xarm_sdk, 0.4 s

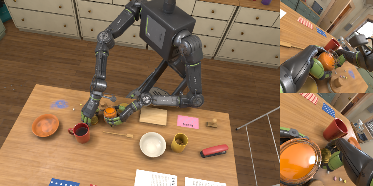R 608 124 15, 0 -1 -100, 92 40 0, 53, tips 15 15 124, 21 83 125, 4 83 125, -13 76 122, -28 87 110. L 526 165 58, 68 -70 -24, -71 -70 3, 59, tips 11 -11 123, 24 -84 125, 7 -87 125, -10 -90 122, -28 -102 103. Camera 838 733 1126, -41 -44 -80, -79 60 7
right.set_servo_cartesian([608.2, 123.6, 14.7, -179.8, 0.5, 113.4])
right.set_gripper_position(470)
right.move_thumb(14.9, 14.9, 124.3)
right.move_index(21.0, 83.2, 125.4)
right.move_middle(3.8, 82.7, 125.2)
right.move_ring(-12.7, 76.1, 122.0)
right.move_little(-27.7, 87.5, 109.8)
left.set_servo_cartesian([525.6, 164.6, 58.0, 172.1, -76.2, -37.8])
left.set_gripper_position(523)
left.move_thumb(10.9, -11.1, 123.3)
left.move_index(24.4, -83.6, 125.5)
left.move_middle(7.1, -86.8, 125.0)
left.move_ring(-10.1, -90.4, 121.5)
left.move_little(-28.2, -102.0, 103.4)

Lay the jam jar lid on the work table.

right.set_servo_cartesian([608.3, 123.8, 14.4, -179.6, 0.5, 113.4])
right.set_gripper_position(488)
right.move_thumb(14.8, 12.6, 124.3)
right.move_index(20.9, 85.3, 125.4)
right.move_middle(3.8, 84.7, 125.2)
right.move_ring(-12.7, 78.1, 122.0)
right.move_little(-27.7, 89.5, 108.8)
left.set_servo_cartesian([526.3, 166.9, 51.3, 175.9, -75.8, -41.4])
left.set_gripper_position(393)
left.move_thumb(11.1, -68.8, 99.5)
left.move_index(21.4, -51.8, 118.4)
left.move_middle(6.3, -67.6, 121.1)
left.move_ring(-9.6, -81.5, 121.5)
left.move_little(-28.2, -102.8, 103.3)
